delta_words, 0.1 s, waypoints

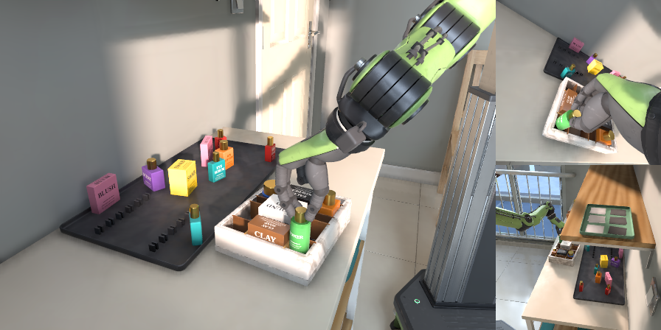R 78 290 476, 3 100 2, -74 0 67, 12, tips 16 32 125, 24 59 125, 6 59 125, -10 43 56. Base. Camera 1189, -1 41 91, 100 1 0

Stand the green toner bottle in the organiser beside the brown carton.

R down 24 away 1 tipnear 1 cw 2 close 12t500512496i499496498m499493497r500499501 B500500500
